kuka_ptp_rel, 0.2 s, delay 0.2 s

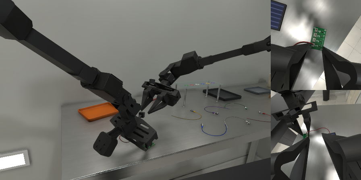R joints 33 46 66 56 74 73, 431 -39 92, -39 70 -60, 87 49 1, 30. L joints 58 33 94 4 27 171, 343 9 13, 20 -38 -90, -89 -45 -1, 29. Camera -88 171 341, 91 -29 -30, -30 -95 3

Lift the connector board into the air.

R: PTP_REL {A1 0.00, A2 0.56, A3 -0.56, A4 0.83, A5 0.08, A6 0.75}
R: GRIP(26.0)
L: PTP_REL {A1 -2.13, A2 -2.05, A3 -0.13, A4 3.14, A5 0.15, A6 -5.37}
L: GRIP(18.8)
